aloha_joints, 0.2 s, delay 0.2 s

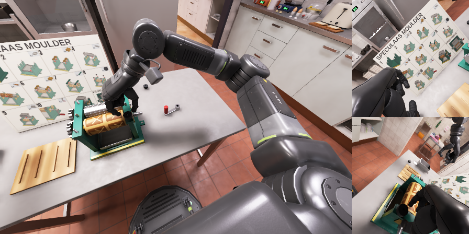R joints 97 31 -71 106 103 -72 -14, 425 2 958, 0 0 -100, 1 100 0, 20, tips 15 23 124, 15 71 125, 6 44 74, -10 41 66, -22 40 59. L joints 140 73 -114 102 94 -68 18, 513 378 1012, 0 0 -100, -98 19 0, 17, tips 17 -24 106, 17 -69 107, 6 -44 74, -10 -40 66, -21 -40 59. Torso joints 190. Base. Camera 142 -32 1264, 53 -29 -80, -40 -91 6
[2.450, 1.276, -1.984, 1.773, 1.639, -1.191, 0.309, 0.18, 0.017, -0.024, 0.106, 0.017, -0.069, 0.107, 0.006, -0.044, 0.074, -0.010, -0.040, 0.066, -0.021, -0.040, 0.059, 1.696, 0.545, -1.240, 1.850, 1.791, -1.255, -0.249, 0.20, 0.015, 0.023, 0.124, 0.015, 0.071, 0.125, 0.006, 0.044, 0.074, -0.010, 0.041, 0.066, -0.022, 0.040, 0.059, 0.190, 0.000, 0.000, 0.000]

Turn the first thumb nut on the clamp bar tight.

[2.452, 1.278, -1.983, 1.776, 1.638, -1.193, 0.310, 0.18, 0.017, -0.024, 0.106, 0.017, -0.069, 0.107, 0.006, -0.044, 0.074, -0.010, -0.040, 0.066, -0.022, -0.039, 0.058, 1.686, 0.611, -1.219, 1.981, 1.784, -1.250, -0.180, 0.20, 0.016, 0.024, 0.124, 0.015, 0.070, 0.125, 0.006, 0.044, 0.074, -0.010, 0.041, 0.066, -0.022, 0.040, 0.059, 0.190, 0.000, 0.000, 0.000]
